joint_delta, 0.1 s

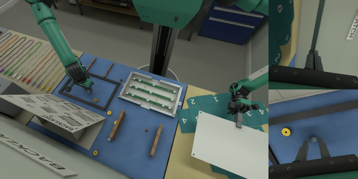R joints 84 52 -124 100 -103 53 -125, 516 -329 794, 0 0 -100, -1 -100 0, 29. L joints 55 81 -122 108 -75 -71 63, 465 503 896, 100 0 0, 0 1 100, 1. Torso joints 710. Base. Camera 793 131 1549, -44 -21 -87, -38 93 -3

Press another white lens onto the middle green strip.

R500499499501497500503500 L499499500499498496501499 B500500500
